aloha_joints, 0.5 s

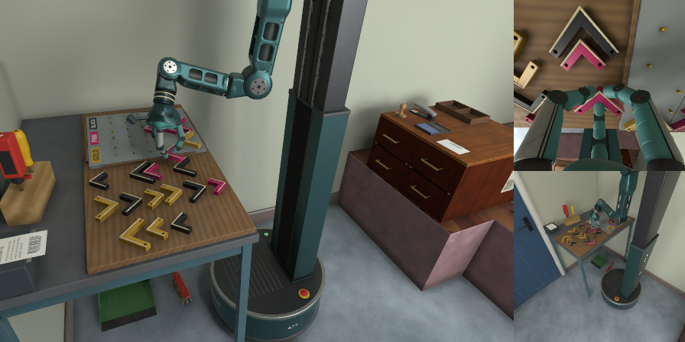R joints 13 1 104 39 -90 113, 411 -2 934, 0 2 -100, -51 -86 -2, 15, tips 0 -15 152, 13 8 151, -15 9 152. Torso joints 837. Base. Camera 559 945 1487, -37 -75 -55, -91 40 6
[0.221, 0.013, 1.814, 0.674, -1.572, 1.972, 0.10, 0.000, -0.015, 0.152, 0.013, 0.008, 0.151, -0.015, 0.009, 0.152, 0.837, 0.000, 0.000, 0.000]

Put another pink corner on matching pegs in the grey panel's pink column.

[0.560, 0.299, 1.433, 0.711, -1.714, 1.654, 0.00, 0.000, 0.004, 0.142, -0.007, -0.004, 0.138, 0.009, -0.006, 0.137, 0.837, 0.000, 0.000, 0.000]
